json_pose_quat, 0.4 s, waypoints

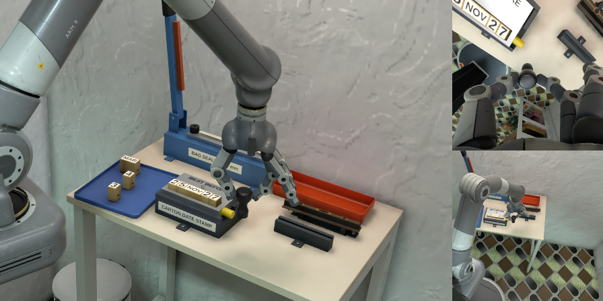R 589 -53 150, 1 0 -100, 80 -60 1, 30, tips 0 -28 176, 30 106 171, 0 25 178, -30 104 172. Base. Camera -291 -956 903, 59 66 -46, 76 -64 7
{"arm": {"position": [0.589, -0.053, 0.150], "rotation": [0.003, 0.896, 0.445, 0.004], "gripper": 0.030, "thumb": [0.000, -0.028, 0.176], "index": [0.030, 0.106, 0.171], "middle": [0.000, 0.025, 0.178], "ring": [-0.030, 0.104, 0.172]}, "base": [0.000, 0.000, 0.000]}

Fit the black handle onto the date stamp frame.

{"arm": {"position": [0.599, 0.025, 0.161], "rotation": [0.000, 0.706, 0.708, 0.000], "gripper": 0.015, "thumb": [0.000, -0.018, 0.173], "index": [0.030, 0.098, 0.175], "middle": [0.000, 0.011, 0.173], "ring": [-0.030, 0.099, 0.175]}}
